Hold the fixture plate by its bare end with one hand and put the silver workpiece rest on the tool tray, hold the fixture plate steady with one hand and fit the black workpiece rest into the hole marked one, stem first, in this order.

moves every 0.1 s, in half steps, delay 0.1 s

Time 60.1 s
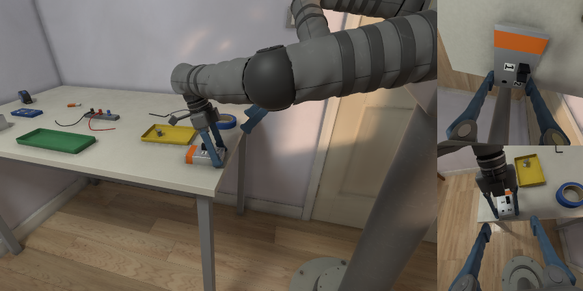C530 R519574411437577512518500598096e573489478 L500605410533594494517500599069e522526346

L477500517500456500500
L473500519500452502500
L471498519500450500500
L469500519500450500500
L467498519500450502500
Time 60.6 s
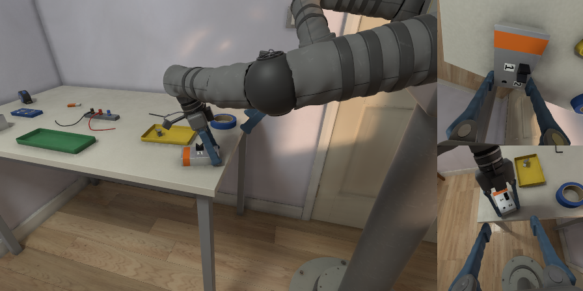C530 R519575411437577512518500598096e573489478 L495605414534594505485500599070e523529346

L467498519500450502500
L465498517500450502500
L465500517500450500500
L463500518502450502500
L461498516500450500500
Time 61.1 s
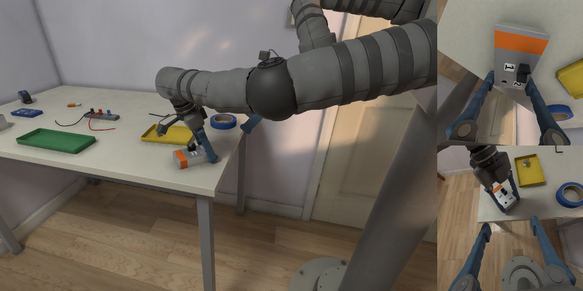C530 R519574411437577512518500598096e573489478 L488605418530594516451501587070e524531346

L459498514500450502500
L459498514500452500500
L458498512500450502500
L458498512500450502500
L456498510500450500500
